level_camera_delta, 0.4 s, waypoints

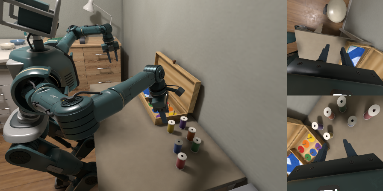R 114 424 565, 32 94 10, -19 17 -97, 52. L -191 387 1127, 18 98 5, 94 -19 30, 36. Base. Camera 1354, 3 51 86, 100 -5 0

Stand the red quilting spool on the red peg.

R521513426490474497500 L494499500500500501500 B500500500
